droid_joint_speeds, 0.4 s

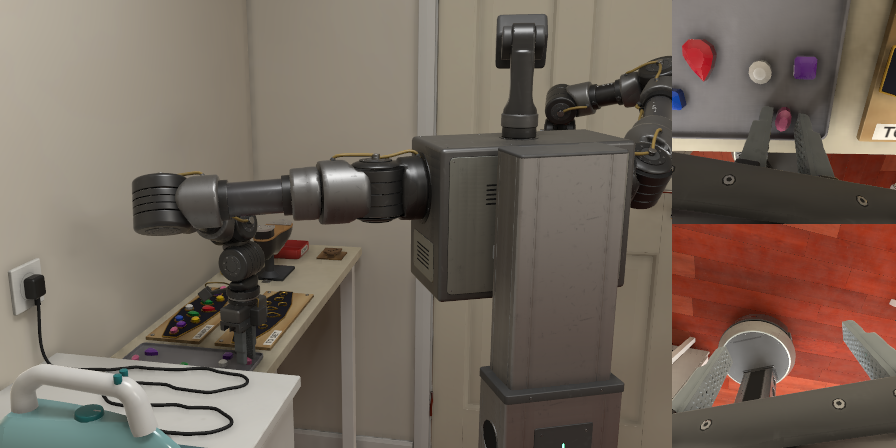R joints 123 39 -123 106 -73 21 153, 513 -319 223, 0 0 -100, 0 -100 0, 110. L joints 88 89 -114 129 -70 -16 1, 269 494 22, 0 0 -100, 80 -60 0, 23. Torso joints 720. Base. Camera -1220 582 679, 95 -18 -24, -19 -98 -2

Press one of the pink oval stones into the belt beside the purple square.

[0.00, 0.00, 0.00, 0.00, 0.00, 0.00, 0.00, 0.00, 0.01, 0.01, 0.02, 0.01, -0.03, 0.01, 0.01, 1.00, 0.000, 0.000, 0.000, 0.000]
